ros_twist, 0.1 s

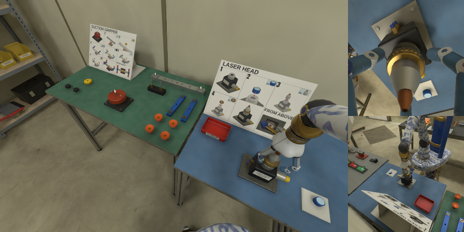R 441 163 125, -1 0 -100, 81 -59 -1, 70, tips 0 -43 146, 37 21 146, -38 22 146. Base. Camera -8 210 668, 44 50 -75, 75 -66 0

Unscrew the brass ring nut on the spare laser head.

twist: {linear: {x: -0.003, y: -0.001, z: -0.004}, angular: {x: 0.00, y: 0.02, z: -2.10}}
gripper: {position: 0.071}
thumb: {thumb_x: 0.000, thumb_y: 0.000, thumb_z: 0.000}
index: {index_x: 0.000, index_y: 0.000, index_z: 0.000}
middle: {middle_x: 0.000, middle_y: 0.000, middle_z: 0.000}
cmd_vel: {linear: {x: 0.000, y: 0.000}, angular: {z: 0.00}}
